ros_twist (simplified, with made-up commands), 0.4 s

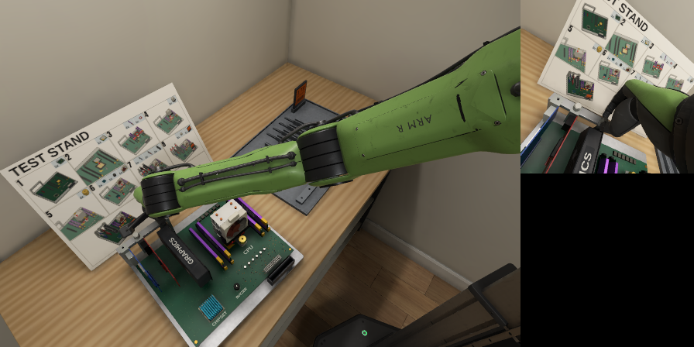R 465 -552 111, 0 0 -100, 28 -96 0, 2, tips 14 34 125, 17 57 125, 7 45 70, -10 41 62. Base. Camera 390 -117 730, -25 -57 -78, -91 41 0

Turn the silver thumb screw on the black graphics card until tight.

twist: {linear: {x: 0.000, y: 0.000, z: 0.000}, angular: {x: 0.00, y: 0.00, z: 0.00}}
gripper: {position: 0.010}
thumb: {thumb_x: -0.007, thumb_y: -0.044, thumb_z: 0.010}
index: {index_x: -0.005, index_y: 0.044, index_z: 0.012}
middle: {middle_x: 0.000, middle_y: 0.000, middle_z: 0.000}
ring: {ring_x: 0.000, ring_y: 0.000, ring_z: 0.000}
cmd_vel: {linear: {x: 0.000, y: 0.000}, angular: {z: 0.000}}
